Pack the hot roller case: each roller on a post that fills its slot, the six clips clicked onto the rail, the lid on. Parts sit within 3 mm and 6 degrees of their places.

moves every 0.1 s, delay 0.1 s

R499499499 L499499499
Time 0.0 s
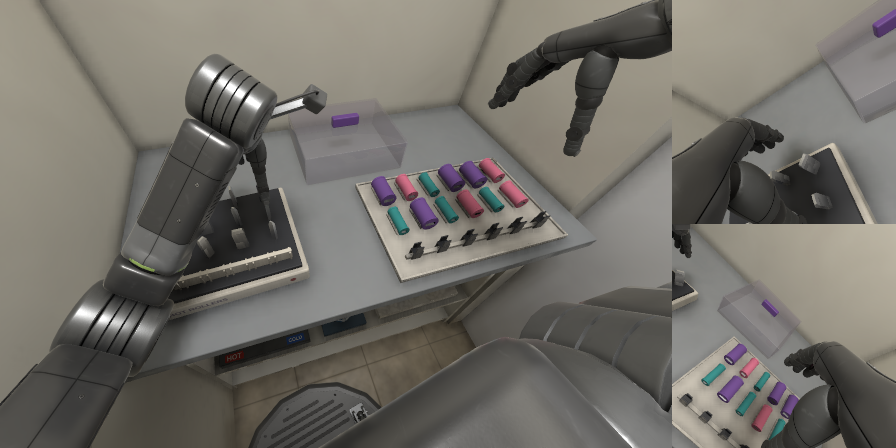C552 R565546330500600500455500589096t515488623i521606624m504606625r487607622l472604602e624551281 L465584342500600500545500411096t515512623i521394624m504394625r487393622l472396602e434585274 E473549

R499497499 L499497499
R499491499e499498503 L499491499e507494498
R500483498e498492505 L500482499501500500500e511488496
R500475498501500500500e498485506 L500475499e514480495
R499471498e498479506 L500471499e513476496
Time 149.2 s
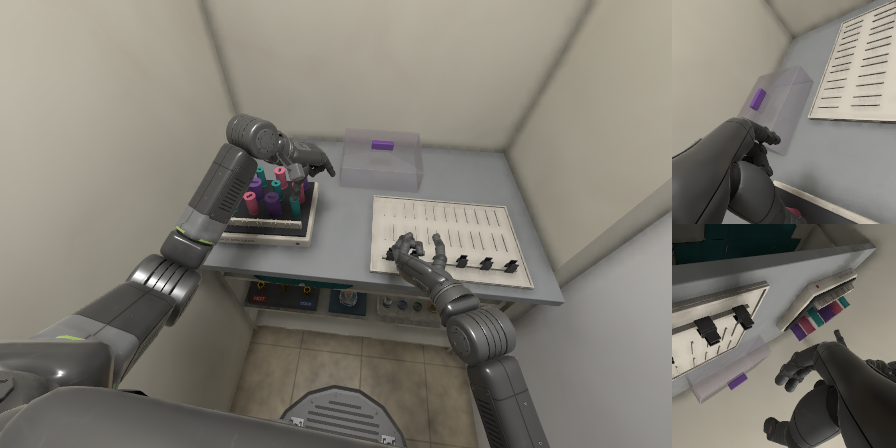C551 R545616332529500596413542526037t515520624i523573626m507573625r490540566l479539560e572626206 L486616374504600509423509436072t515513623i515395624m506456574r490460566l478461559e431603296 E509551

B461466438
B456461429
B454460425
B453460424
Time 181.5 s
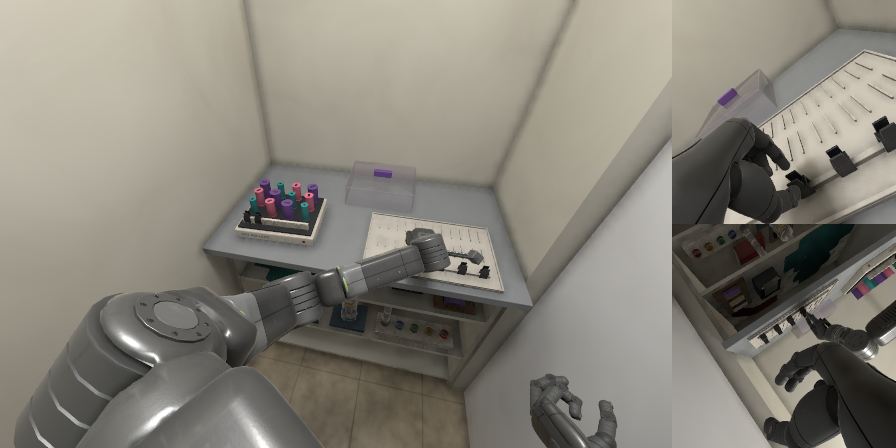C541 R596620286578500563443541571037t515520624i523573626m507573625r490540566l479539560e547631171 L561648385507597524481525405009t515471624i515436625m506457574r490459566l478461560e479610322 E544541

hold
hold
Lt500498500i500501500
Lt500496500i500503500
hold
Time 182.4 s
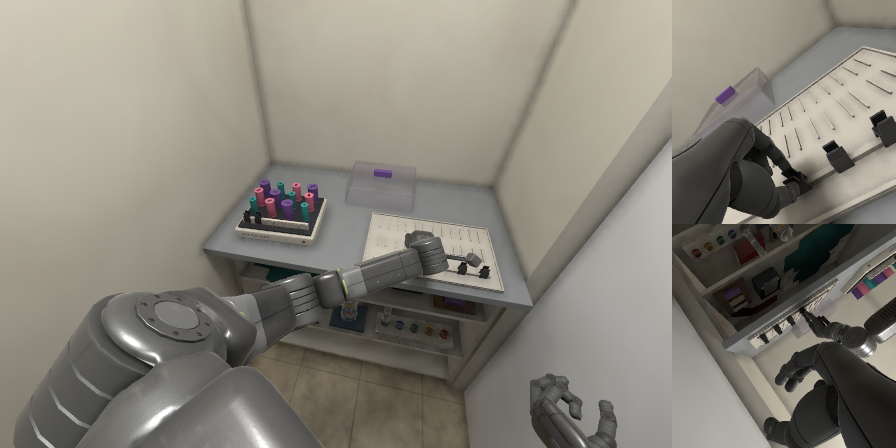C541 R596620286578500563443541571037t515520624i523573626m507573625r490540566l479539560e547631171 L561649385507597524481525405004t515467624i515439626m506456574r490459566l478461560e478610322 E544541

Lt501488496i502511496m500500497r500500497l501500497
Lt502483494i503515494
Li502514495m500500497r500500497
Lm500500497r500500497l501499497
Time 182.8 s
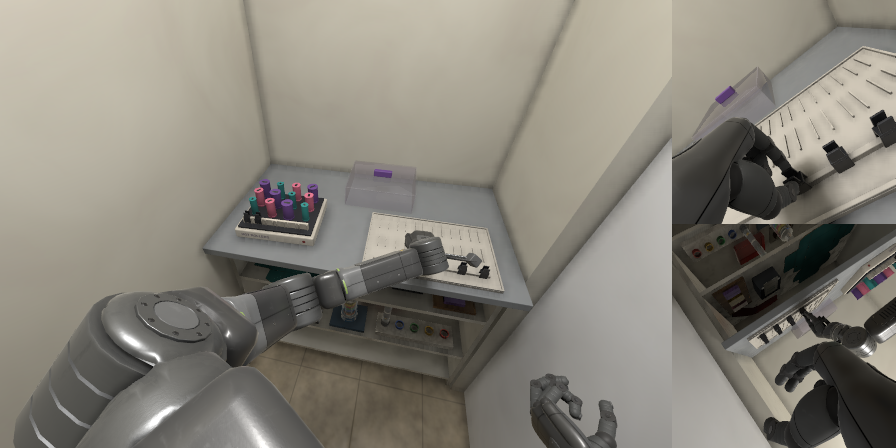C541 R596620286578500563443541571037t515520624i523573626m507573625r490540566l479539560e547631171 L561649385507597524481525405002t515465623i516440625m506456571r490459563l479461557e478610322 E544541

Lm500500497
Lm500500497r500500497
Lm500500497r500500497l500500498
Le503504495
L501499500m500500497r500499497l500500498e507509487
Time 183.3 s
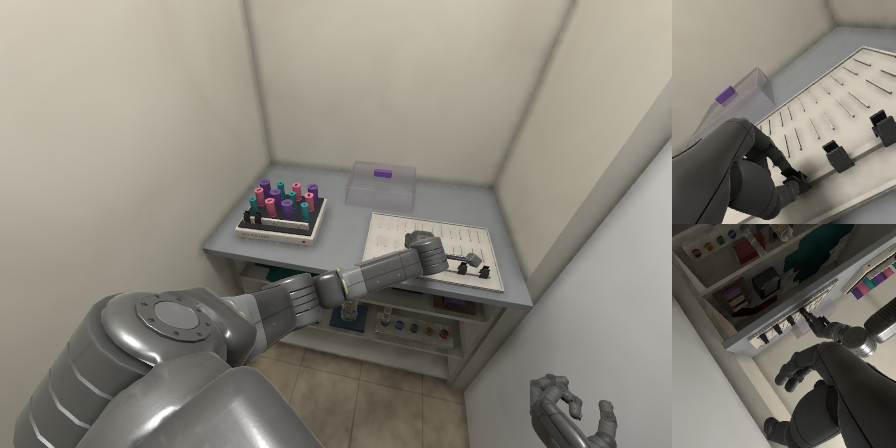C541 R596620286578500563443541571037t515520624i523573626m507573625r490540566l479539560e547631171 L561649385507597524481525405002t515465623i516440625m506456567r490460559l479460553e479610322 E544541

Le511514479
L501499499m500500497l500499499e514515476
Le515515474
Lm500499498r499499499l500499499e516513474
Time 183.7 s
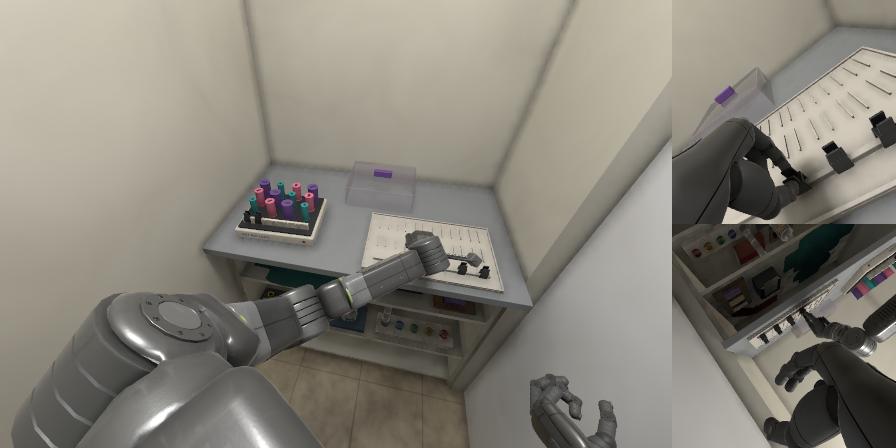C541 R596620286578500563443541571037t515520624i523573626m507573625r490540566l479539560e547631171 L562649385507597523481524405002t515465623i516440625m507456564r490459557l479460552e483616313 E544541

Le518511474
Le517508476
hold
hold
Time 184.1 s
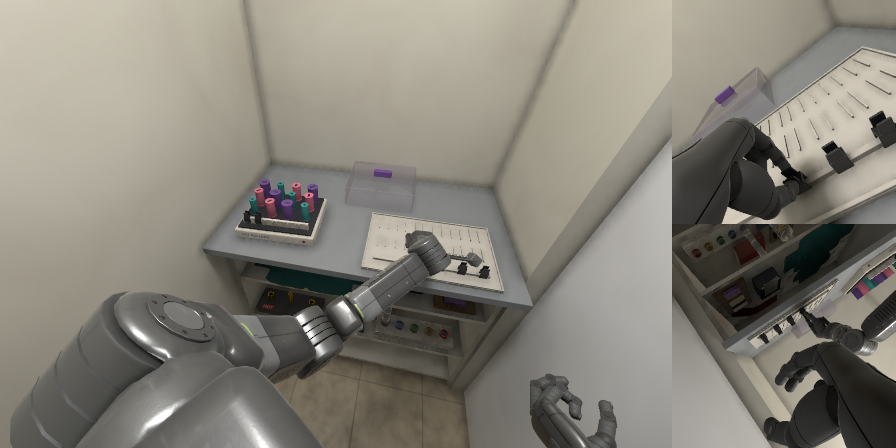C541 R596620286578500563443541571037t515520624i523573626m507573625r490540566l479539560e547631171 L562649385508597523481524405002t515465623i516440625m507455562r490458556l478459551e489619305 E544541

L499500500
hold
hold
L500492500
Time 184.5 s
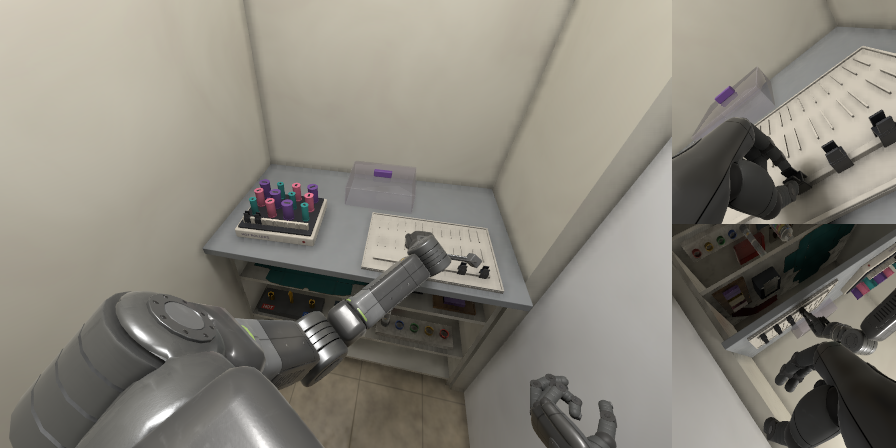C541 R596620286578500563443541571037t515520624i523573626m507573625r490540566l479539560e547631171 L561649385507597524481525405002t515465623i516440625m507455562r490458556l478459551e489619305 E544541

L498484500e494496511
L490471503501500501500e483493522
L478464507502499502500e475494525
L461469512503499503500e471501514
